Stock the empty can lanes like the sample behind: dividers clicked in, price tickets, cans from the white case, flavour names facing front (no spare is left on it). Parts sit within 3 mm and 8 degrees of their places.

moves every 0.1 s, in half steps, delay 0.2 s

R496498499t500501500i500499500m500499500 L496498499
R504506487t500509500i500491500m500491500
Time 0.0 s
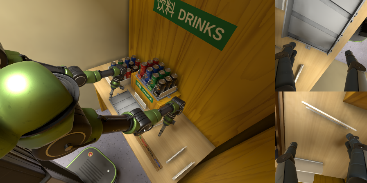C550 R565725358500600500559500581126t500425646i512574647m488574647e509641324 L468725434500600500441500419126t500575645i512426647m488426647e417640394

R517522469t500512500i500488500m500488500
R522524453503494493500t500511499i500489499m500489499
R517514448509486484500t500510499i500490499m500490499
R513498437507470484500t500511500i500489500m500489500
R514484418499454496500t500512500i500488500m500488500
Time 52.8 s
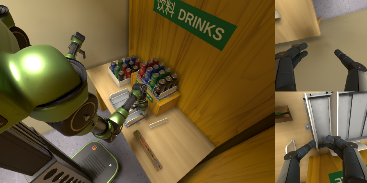C550 R521723387493599512452486586028t500477645i512522647m488522647e472662321 L374696515499597526403505476073t500545646i512456646m488456647e381652419

R595500441502512500500
R582502449
R564506458500506498500
R549506467
R529504479
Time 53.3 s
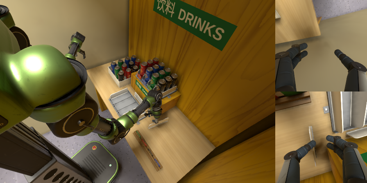C550 R544723374493599514460485590028t500477645i512522647m488522647e480661320 L374695515499597526403505476073t500545646i512456646m488456647e381652419

R512502490
hold
hold
hold
hold
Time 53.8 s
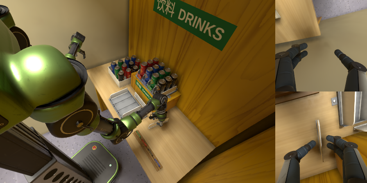C550 R551724370494599514461485591028t500477645i512522647m488522647e483661320 L374695515499597526403505476073t500545646i512456646m488456647e381652419

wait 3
R515510505t500504500i500495500m500495500
R533520513500500502500
R544534519t500504501i500495500m500495500
R542542519t500504501i500495500m500495500
R531544513t500505500i500495500m500495500
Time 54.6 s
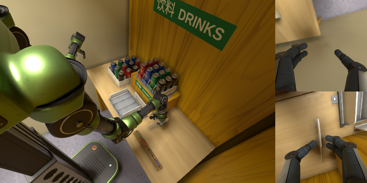C550 R552725371494599514461485591022t500480645i512519647m488519647e485660322 L374695515499597526403505476073t500545646i512456646m488456647e381652419

R517538505t500506500i500495500m500495500
R506524499t500506500i500494500m500494500
R500512498t500505500i500494500m500494500
Rt500506500i500494500m500494500
R500500498t500506500i500494500m500494500
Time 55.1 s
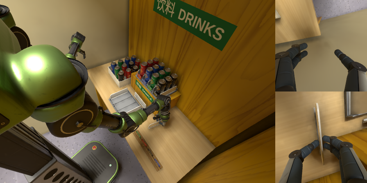C550 R559734374493599514461485591008t500487646i512512647m488512647e492656327 L374695515499597526403505476073t500545646i512456646m488456647e381652419

Rt500509496i500493497m500494497
Rt500524485i500481489m500481489
Rt500536471i500470480m500470480
Rt500537469i500468478m500468479
Rt500536471
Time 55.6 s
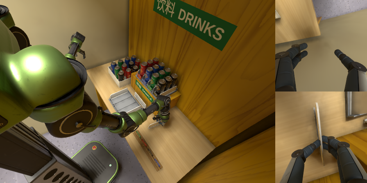C550 R559734374494599514461485591000t500492645i512507647m488508647e492655327 L374696515499597526403505476073t500545646i512456646m488456647e381652419

Rt500535472
Ri500468479
hold
R500484498
R498458498502498500500
R489432498
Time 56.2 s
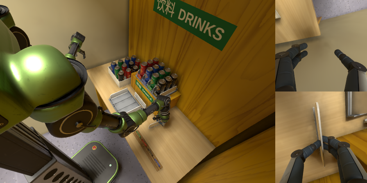C550 R559734374494599514461485591000t500493644i512507646m488507646e492655327 L374695515499597526403505476073t500545646i512456646m488456647e381652419

R473416497500496500500
R451416497500496500500
R423424499500494502500
R394442500502494502500
R368462501502492500500
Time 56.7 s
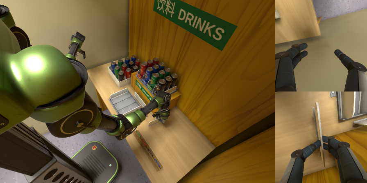C550 R555722374494599514459485590000t500493644i512507646m488507646e487658324 L374695515499597526403505476073t500545646i512456646m488456647e381652419

R352480502507492495500
R342490503513492492500
R344496513519494491500
R346500527521494490500
R362500545519492495500t500535474m500468479
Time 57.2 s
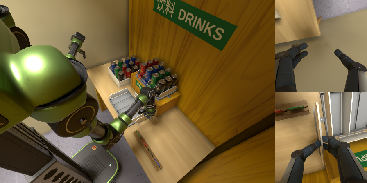C550 R528713375496598517454483587000t500493644i512507646m488507646e469665312 L374696515499597526403505476073t500545646i512456646m488456647e381652419

R381502564518492497500
R409502585514494502500
R438500606511494502500
R460502619505494505500
R477508622497494505500
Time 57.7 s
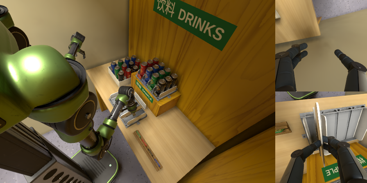C550 R500713385500596530449475582000t500493644i512507646m488507646e460666303 L374695515499597526403505476073t500545646i512456646m488456647e381652420

R487520610489494508500
R495532586483496507500
R497540553479496508500
R501544526477498508500
R499536508481498507500
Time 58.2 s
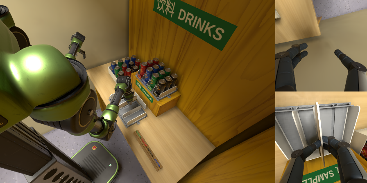C550 R494717409495596526447476581000t500493644i512507646m488507646e465662325 L374696515499597526403505476073t500545646i512456646m488456647e381652420

R500522500
hold
hold
hold
hold
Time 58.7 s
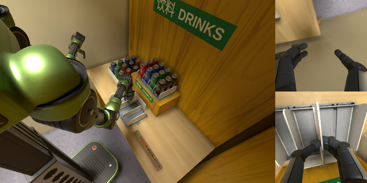C550 R494724413491599514446483583000t500493644i512507646m488507646e468658336 L374696515499597526403505476073t500545646i512456646m488456647e381652419

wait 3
Rt500534474i500467478m500468478
hold
hold
R501502496500502502500
R501508496502504502500
R501518496
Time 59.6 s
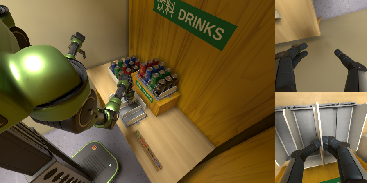C550 R494724413491599514446483583000t500493644i512507646m488507646e468658336 L374696515499597526403505476073t500545646i512456646m488456647e381652419

R501528496502502502500
R504534497
R504536497
R502532500500500500500
R500526498
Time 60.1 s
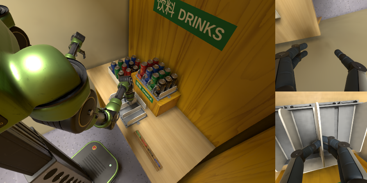C550 R494728412490598515448482584000t500493644i512507646m488507646e468658336 L374696515499597526403505476073t500545646i512456646m488456647e381652419

R500516498
R502508498
hold
hold
hold
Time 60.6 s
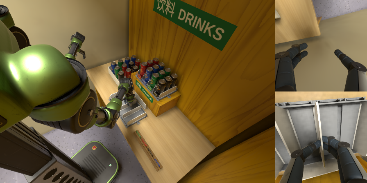C550 R494733413490598515448482584000t500493644i512507646m488507646e469657337 L374696515499597526403505476073t500545646i512456646m488456647e381652419

R500510498493500497500
R500516498489500494500
R500522498t500534475i500467477
R501528496493500495500
Rt500536472i500469480m500469481
hold
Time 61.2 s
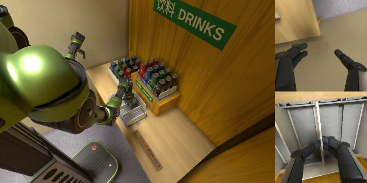C550 R494734413492599511448486584000t500493643i512506645m488507645e469656340 L374695515499597526403505476073t500545646i512456646m488456647e381652419

hold
hold
hold
R502514498
R502502498
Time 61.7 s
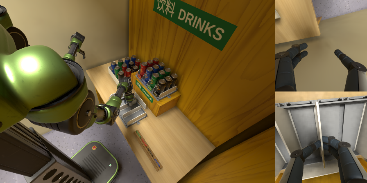C550 R494734413493599510448487584000t500494643i512507645m488507645e469655341 L374695515499597526403505476073t500545646i512456646m488456647e381652420

R502496498
R502494498
hold
hold
hold
R502494498
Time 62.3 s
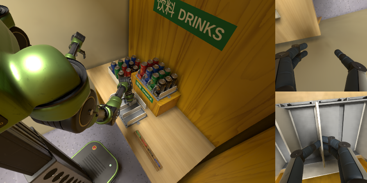C550 R494733413493599509448488584000t500493643i512507645m488507645e469656340 L374696515499597526403505476073t500545646i512456646m488456647e381652420

R502492498
hold
hold
hold
R502494498t500520489i500483492m500483492
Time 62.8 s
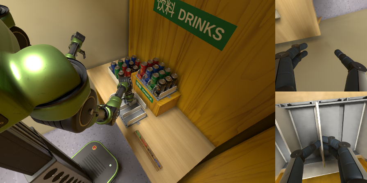C550 R494733413493599510448488584000t500493643i512507645m488507645e469656340 L374696515499597526403505476073t500545646i512456646m488456647e381652419

Rt500500499i500499500m500499500
Rt500499500i500501500m500501500
R504490497t500498500i500502500m500502500
R501474496502500500500t500498499i500503499m500503499
R501456496504500499500t500495500i500505499m500505499
R502448498506504497500t500494501i500505500m500505500
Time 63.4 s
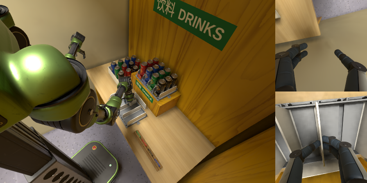C550 R494732413493599510448488584003t500490644i512510646m488510646e469656340 L374696515499597526403505476073t500545646i512456646m488456647e381652419

R507450503510510496500i500504501m500504501
R516464511509518494500
R526478520509524494500t500498501
R526488522513534494500i500501500
R521496517517546493500
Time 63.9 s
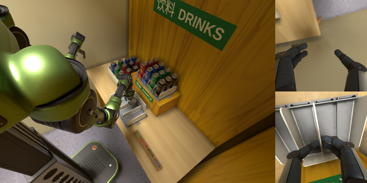C550 R496723414496599515453485587014t500484645i512515646m488515646e468657337 L374695515499597526403505476073t500545646i512456646m488456647e381652419

R519498517521564494500
R524498520522580496500
R533496529516594499500
R541496537509600503500
R544498541503604506500
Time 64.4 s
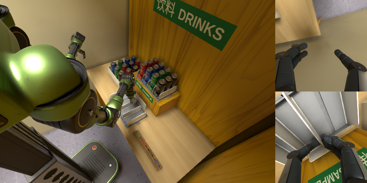C550 R501722420510596527492474596015t500483645i512516646m488515646e470657338 L374695515499597526403505476073t500545646i512456646m488456647e381652419

R541500539501602506500
R534500531507592505500
R528498519514580502500
R521498515518562499500
R521498513516546497500
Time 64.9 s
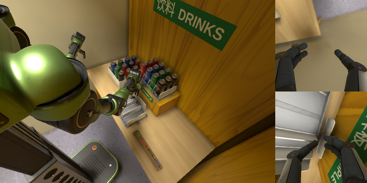C550 R510723428524595518558471576016t500483645i512516646m488515646e477648351 L374696515499597526403505476073t500545646i512456646m488456647e381652419

R523504516514532498500
R526508520510522498500
R519506517506514499500
hold
R502500500502502500500
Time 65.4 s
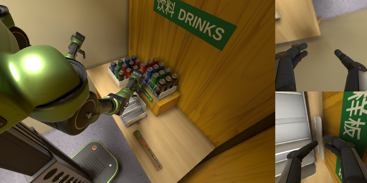C550 R515723432531593519577464552016t500483645i512516646m488515646e480647351 L374695515499597526403505476073t500545646i512456646m488456647e381652419

hold
hold
hold
hold
hold
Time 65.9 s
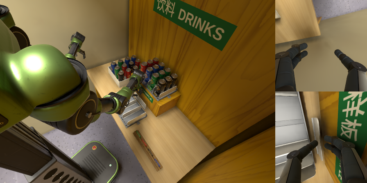C550 R516724433531593519578463550016t500483645i512516646m488515646e480646352 L374695515499597526403505476073t500545646i512456646m488456647e381652419

R502498498
hold
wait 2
R513502479
R526506463
R535508455
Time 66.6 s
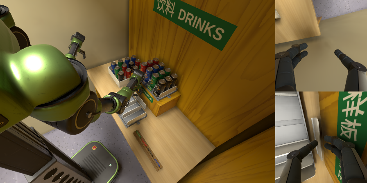C550 R516724433531593519578463550016t500483645i512516646m488515646e480646353 L374696515499597526403505476073t500545646i512456646m488456647e381652419

R532508460
R521508472
R509512484
R501518494
R499524496
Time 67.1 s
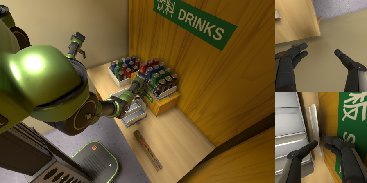C550 R522725426531593520578463550016t500483645i512516646m488515646e482649347 L374695515499597526403505476073t500545646i512456646m488456647e381652419

R500528498
R499530496
R499528496
R499524496
R500516498
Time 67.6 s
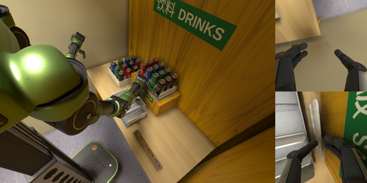C550 R522731426531593519578463550016t500483645i512516646m488515646e482648349 L374696515499597526403505476073t500545646i512456646m488456647e381652419

hold
hold
hold
hold
R501498496502500502500t500504500i500495500m500495500
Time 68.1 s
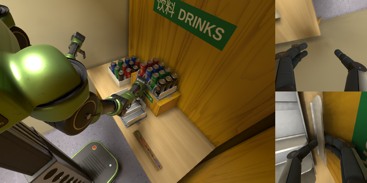C550 R522734426531593519578463550016t500483645i512516646m488515646e483647350 L374696515499597526403505476073t500545646i512456646m488456647e381652419

R501500496
Rt500504500m500495500
Rt500504500i500495500m500495500
Rt500504500i500495500m500495500
Rt500504500i500495500m500495500
Rt500499500i500495500m500499500
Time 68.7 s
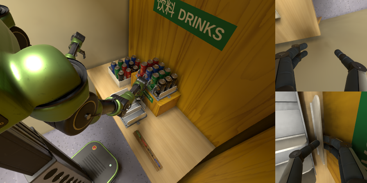C550 R522735426530593520578463550004t500488645i512510647m488509647e483647350 L374696515499597526403505476073t500545646i512456646m488456647e381652419

Rt500515492i500488494m500488494
Rt500530480i500477486m500476486
Rt500539469i500470479m500468479
Rt500537471i500471481m500469480
Rt500536473
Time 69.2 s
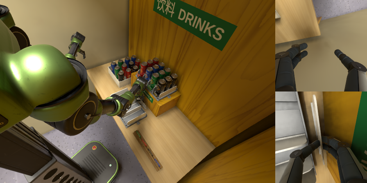C550 R522735426530593520578463550000t500491644i512506646m488506646e483647350 L374696515499597526403505476073t500545646i512456646m488456647e381652419

R499484496
R499458496
R495430495
R487408494
R478410492500502500500
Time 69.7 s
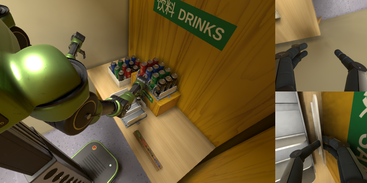C550 R522731426531593520578463550000t500492643i512506645m488506646e483648349 L374696515499597526403505476073t500545646i512456646m488456647e381652419

R470426489500506502500
R465450488501520508500
R461468489502540514500
R455478488503562518500
R440486484503580520500
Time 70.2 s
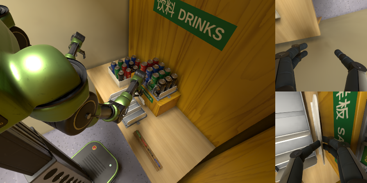C550 R516715424530594519582465545000t500492643i512506645m488506646e479652343 L374696515499597526403505476073t500545646i512456646m488456647e381652419

R424492481502592522500
R411494481502600520500
R412498483499600518500
R422498485498594513500t500535474i500470480m500469479
R435498491498580511500
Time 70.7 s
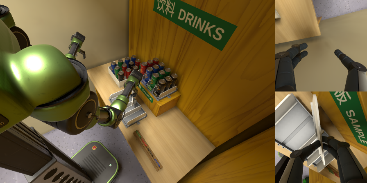C550 R502713421524597503596477487000t500492643i512506645m488506646e474656337 L374696515499597526403505476073t500545646i512456646m488456647e381652419

R446498495497566507500
R452500502497554505500
R451500511496550503500
R453500522496552501500
R462504529496554499500
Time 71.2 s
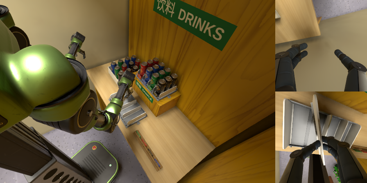C550 R489713421516598490577481439000t500492643i512506645m488506645e469659332 L374696515499597526403505476073t500545646i512456646m488456647e381652419

R473514531498546498500
R482532525498532498500
R489544516
R495550509
R498540502
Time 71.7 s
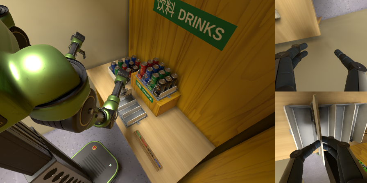C550 R482717426512598482554479418000t500492643i512506645m488506645e467658336 L374696515499597526403505476073t500545646i512456646m488456647e381652419

R500524498
hold
hold
hold
hold
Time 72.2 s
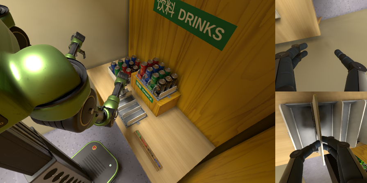C550 R481723427512598482553479418000t500492643i512506645m488506645e466657338 L374696515499597526403505476073t500545646i512456646m488456647e381652419

hold
Rt500534475
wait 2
R499504496500504500500
R500510498
R500520498500504500500
R500528500
R502534498
R502536498
R502532498
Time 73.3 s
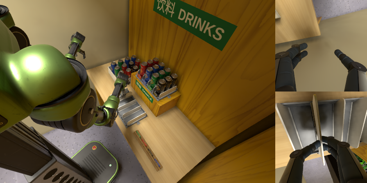C550 R481727428512598482551479417000t500492643i512506645m488506645e467657338 L374696515499597526403505476073t500545646i512456646m488456647e381652419

R502526498
R502516498
hold
hold
hold
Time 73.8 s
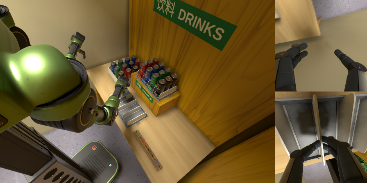C550 R481733428512598482551479417000t500492643i512506645m488506645e467656340 L374696515499597526403505476073t500545646i512456646m488456647e381652419

hold
R501506496509500506500
R501512496516500509500
R503520493516500509500
R503526493
